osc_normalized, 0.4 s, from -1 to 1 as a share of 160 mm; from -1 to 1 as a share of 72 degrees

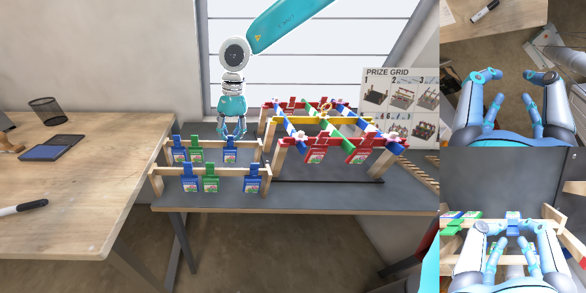R 473 -286 876, -1 2 -100, -98 -21 1, 28, tips 0 -21 123, 20 0 123, 0 20 123, -23 0 123. L 366 283 1082, 0 0 -100, 6 -100 0, 48, tips 0 31 123, 31 0 123, 0 -31 123, -31 0 123. Base. Head -32 38. Camera 149 -46 1143, 67 -42 -62, -53 -85 0

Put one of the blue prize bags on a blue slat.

[0.001, -0.003, -0.034, 0.000, 0.000, 0.000, 0.79, 0.000, 0.031, 0.000, -0.034, 0.000, 0.001, 0.000, -0.041, 0.001, 0.036, 0.000, 0.001, 0.000, 0.000, 0.000, 0.000, 0.000, 0.000, 0.24, 0.000, 0.000, 0.000, 0.000, 0.000, 0.000, 0.000, 0.000, 0.000, 0.000, 0.000, 0.000, 0.000, 0.000, 0.000, 0.000, 0.000]
